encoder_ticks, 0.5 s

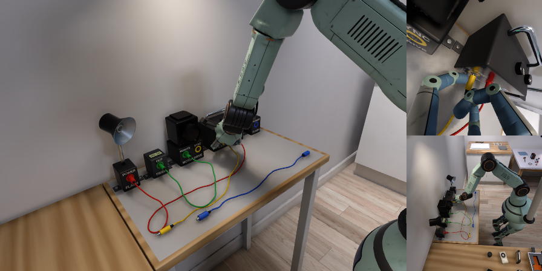R joints -5 39 112 48 -29 36, 597 -39 51, 65 -30 -70, -4 -93 37, 30, tips 0 -21 140, -18 -11 95, -23 14 147. Torso joints 279. Base. Camera -32 488 494, 73 -51 -46, -60 -80 -6
1995,2492,3322,2593,1714,2463,30,0,-21,140,-18,-11,95,-23,14,147,279,0,0,2048

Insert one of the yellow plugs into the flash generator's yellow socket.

2018,2521,3453,2255,1432,2692,30,0,-21,139,-17,-11,95,-23,14,147,279,0,0,2048
